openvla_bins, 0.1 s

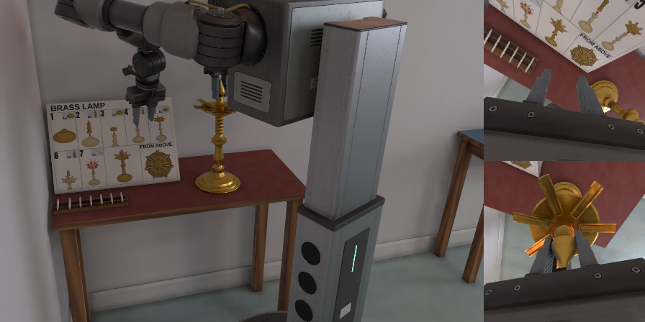R -72 -219 1568, -4 91 42, 61 -32 73, 33. L -310 -134 1518, -21 72 66, 77 -30 57, 42. Base. Camera 1496, 4 -91 -42

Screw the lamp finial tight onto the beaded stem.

128 128 127 126 168 147 0 128 128 128 128 128 128 97 128 128 128
